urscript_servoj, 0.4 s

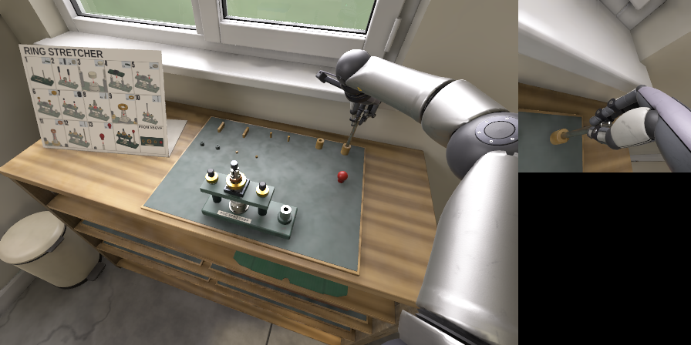R joints 123 41 42 64 85 76 -93, 606 -394 933, 0 0 -100, 35 -94 0, 3, tips 13 31 105, 20 43 105, 5 49 106, -8 34 55. Torso joints 667. Base. Head -12 49. Camera 128 -18 1337, 65 -14 -75, -21 -98 0
servoj([2.1421, 0.7210, 0.7373, 1.1092, 1.4883, 1.3278, -1.6263])
rq_move(247)
set_thumb([0.013, 0.031, 0.105])
set_index([0.020, 0.043, 0.105])
set_middle([0.005, 0.049, 0.106])
set_ring([-0.008, 0.034, 0.055])
set_torso([0.667])
set_base([0.000, 0.000, 0.0000])
set_head([-0.2109, 0.8466])

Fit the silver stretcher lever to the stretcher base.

servoj([2.1631, 0.7131, 0.7444, 1.0914, 1.4993, 1.3518, -1.6529])
rq_move(255)
set_thumb([0.013, 0.036, 0.102])
set_index([0.020, 0.040, 0.104])
set_middle([0.005, 0.045, 0.104])
set_ring([-0.008, 0.034, 0.052])
